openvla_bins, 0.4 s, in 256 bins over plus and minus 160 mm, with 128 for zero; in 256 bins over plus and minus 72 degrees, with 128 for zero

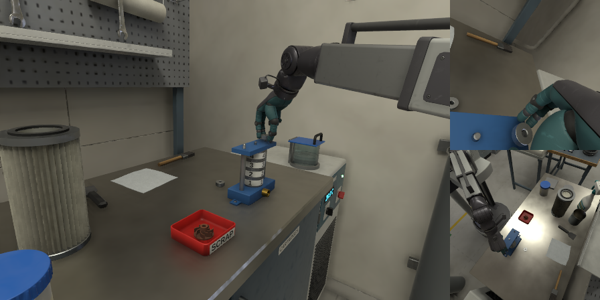R 119 -42 763, -3 97 25, -34 -24 91, 36, tips 15 22 121, 23 72 123, 6 73 123, -8 31 78, -18 32 70. Base. Camera 319, 4 -96 -26

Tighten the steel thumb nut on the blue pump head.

129 127 128 132 47 107 71 128 131 128 128 123 128 128 123 128 128 128 128 128 128 128 128 128 128
